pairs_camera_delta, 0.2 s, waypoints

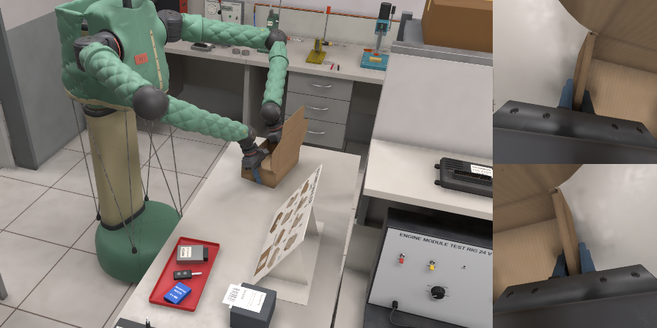R 59 65 2024, 30 88 37, -49 47 -73, 18. L 180 -49 2195, 35 88 32, -49 46 -74, 9. Base. Camera 1180, 4 -84 -55

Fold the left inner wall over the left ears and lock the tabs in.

R: position x=+1 y=+13 z=+7 rotation rx=-1.3 ry=+1.5 rz=-0.9 | L: position x=-3 y=+26 z=+15 rotation rx=+0.3 ry=-0.3 rz=+0.9 grip=-2 | base forward=+0 left=+0 turn_left=+0.0
